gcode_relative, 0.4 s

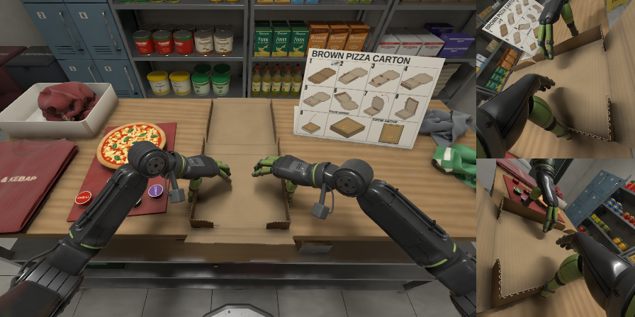R 453 -98 57, 19 27 -94, 54 77 33, 96, tips 14 -15 122, 21 105 124, 4 106 125, -13 107 122, -28 103 103. L 453 79 42, 4 -7 -100, -52 85 -8, 96, tips 15 16 122, 21 -106 124, 4 -107 125, -12 -107 122, -28 -105 102. Base. Head 0 49. Camera 100 -1 577, 66 0 -75, 0 -100 0

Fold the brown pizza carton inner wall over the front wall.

T1 G91 G1 X0.0 Y0.0 Z0.0 A0.0 B0.0 C0.0 S89.2
T1 M100 (thumb) 1.6 -0.1 0.4
T2 G91 G1 X-0.9 Y0.4 Z-17.7 A10.7 B6.6 C-0.7 S96.0
T2 M100 (thumb) -0.1 -2.9 1.2
